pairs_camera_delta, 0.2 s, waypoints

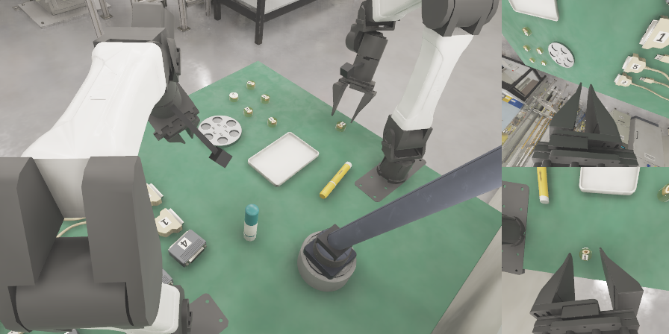R 233 -132 859, -25 86 44, -87 -40 29, 48. L -118 -55 622, -7 15 99, -80 58 -15, 14. Camera 606, 5 -65 -76

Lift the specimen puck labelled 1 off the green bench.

R: position x=+0 y=+0 z=+0 rotation rx=+0.0 ry=-0.2 rz=-0.3 | L: position x=+0 y=+0 z=+0 rotation rx=-0.2 ry=+0.0 rz=+0.0
